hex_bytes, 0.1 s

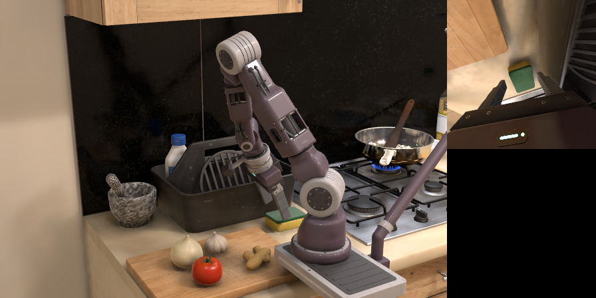R 128 638 1497, 31 90 31, -46 -14 88, 80. Camera 1602, 0 31 95, 100 2 0

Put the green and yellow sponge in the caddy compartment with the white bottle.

80980185680080080046C
